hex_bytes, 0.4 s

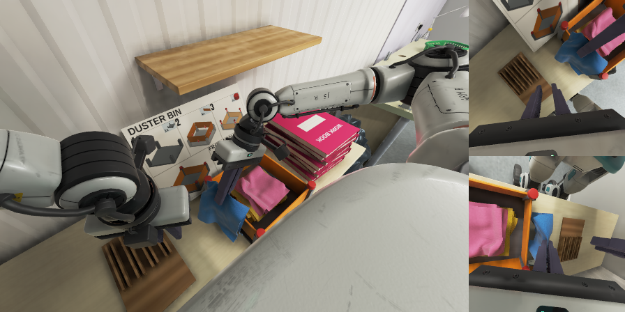R -34 435 266, -35 89 -30, -67 -46 -58, 3. L -136 395 158, -3 98 17, 98 0 18, 26. Base. Head -40 46. Camera 582, 0 72 69, 100 0 0

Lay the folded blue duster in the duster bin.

8016027B2800800800FC6800800800800800800CC2800800800800800
